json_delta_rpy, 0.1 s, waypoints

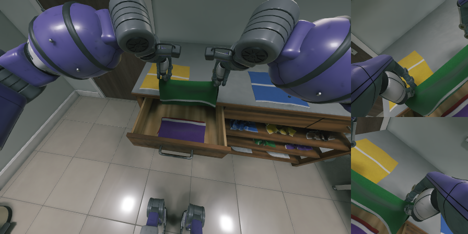R 525 -88 944, 1 0 -100, 100 2 1, 0, tips 17 48 121, 23 61 126, 3 56 124, -13 53 122. L 527 97 946, 1 0 -100, -100 10 -1, 0, tips 17 -49 121, 25 -58 126, 4 -55 123, -13 -53 122. Base. Head 8 56. Camera 177 10 1225, 55 8 -83, 14 -99 0

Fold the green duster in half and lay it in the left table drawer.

{"right": {"position": {"x": -43.7, "y": 4.3, "z": -24.1}, "rotation": {"roll": 0.1, "pitch": 0.0, "yaw": 0.0}, "thumb": {"thumb_x": 2.5, "thumb_y": 20.9, "thumb_z": -11.4}, "index": {"index_x": -2.5, "index_y": -20.8, "index_z": -8.6}, "middle": {"middle_x": 0.7, "middle_y": -5.6, "middle_z": -2.8}, "ring": {"ring_x": 0.0, "ring_y": 1.3, "ring_z": 0.0}}, "left": {"position": {"x": -52.0, "y": 4.0, "z": -24.2}, "rotation": {"roll": 0.1, "pitch": -0.1, "yaw": 0.6}, "thumb": {"thumb_x": 1.4, "thumb_y": -20.6, "thumb_z": -11.4}, "index": {"index_x": -5.1, "index_y": 18.8, "index_z": -8.6}, "middle": {"middle_x": -0.1, "middle_y": 4.0, "middle_z": -2.0}, "ring": {"ring_x": 0.0, "ring_y": -0.9, "ring_z": 0.0}}, "head": {"pan": -0.1, "tilt": -0.1}}
